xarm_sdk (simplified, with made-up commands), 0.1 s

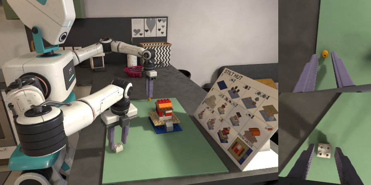R 340 -216 941, -10 19 -98, 88 47 0, 48. L 552 248 951, 1 1 -100, 24 -97 -1, 31. Base. Camera 353 -867 1415, 11 92 -37, 99 -13 -2
right.set_servo_cartesian([339.9, -215.7, 941.0, -180.0, -12.2, 118.3])
right.set_gripper_position(316)
left.set_servo_cartesian([551.8, 248.0, 951.2, -179.7, -0.4, 13.8])
left.set_gripper_position(209)
base.move(0.0, 0.0, 0.0)

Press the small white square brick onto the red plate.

right.set_servo_cartesian([339.2, -215.3, 929.9, -179.9, -12.2, 117.8])
right.set_gripper_position(50)
left.set_servo_cartesian([551.6, 248.1, 951.4, -179.7, -0.4, 13.8])
base.move(0.1, 0.0, 0.0)
